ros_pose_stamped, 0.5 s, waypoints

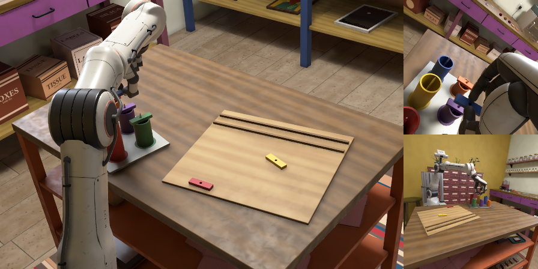R 603 384 143, 2 5 -100, 34 94 6, 3, tips 24 49 154, 26 82 156, 9 64 89, -15 61 79, -31 60 72. Base. Camera -312 -599 902, 64 51 -57, 57 -82 -10
pose: {position: {x: 0.6034, y: 0.3837, z: 0.1435}, orientation: {x: 0.173, y: 0.985, z: 0.027, w: 0.007}}
gripper: {position: 0.0032}
thumb: {thumb_x: 0.0244, thumb_y: 0.0486, thumb_z: 0.1544}
index: {index_x: 0.0256, index_y: 0.0822, index_z: 0.1564}
middle: {middle_x: 0.0091, middle_y: 0.0640, middle_z: 0.0891}
ring: {ring_x: -0.0147, ring_y: 0.0611, ring_z: 0.0794}
little: {little_x: -0.0313, little_y: 0.0599, little_z: 0.0722}
base: {forward: 0.0000, left: 0.0000, turn_left: 0.000}

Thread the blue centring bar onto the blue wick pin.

pose: {position: {x: 0.5599, y: 0.5182, z: 0.1510}, orientation: {x: 0.166, y: 0.986, z: 0.033, w: 0.004}}
gripper: {position: 0.0000}
thumb: {thumb_x: 0.0255, thumb_y: 0.0563, thumb_z: 0.1510}
index: {index_x: 0.0267, index_y: 0.0743, index_z: 0.1526}
middle: {middle_x: 0.0092, middle_y: 0.0632, middle_z: 0.0897}
ring: {ring_x: -0.0151, ring_y: 0.0616, ring_z: 0.0791}
little: {little_x: -0.0306, little_y: 0.0598, little_z: 0.0722}
base: {forward: -0.0001, left: 0.0001, turn_left: 0.000}
